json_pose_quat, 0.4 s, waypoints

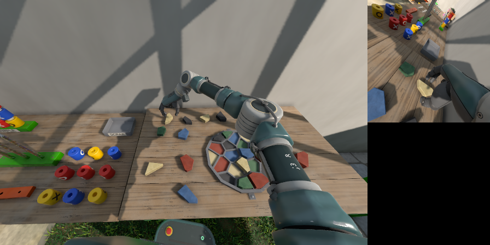R 610 159 73, -1 -1 -100, -11 99 -1, 47, tips 15 16 124, 24 78 125, 6 78 125, -10 40 66, -21 39 60. Base. Camera 133 11 549, 66 10 -74, 15 -99 0
{"arm": {"position": [0.610, 0.159, 0.073], "rotation": [0.006, 0.056, -0.998, 0.003], "gripper": 0.047, "thumb": [0.015, 0.016, 0.124], "index": [0.024, 0.078, 0.125], "middle": [0.006, 0.078, 0.125], "ring": [-0.010, 0.040, 0.066], "little": [-0.021, 0.039, 0.060]}, "base": [0.000, 0.000, 0.000]}

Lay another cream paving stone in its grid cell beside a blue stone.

{"arm": {"position": [0.631, 0.182, 0.046], "rotation": [0.000, -0.064, -0.998, 0.002], "index": [0.024, 0.077, 0.125], "middle": [0.006, 0.077, 0.125], "ring": [-0.010, 0.040, 0.067], "little": [-0.021, 0.039, 0.059]}}
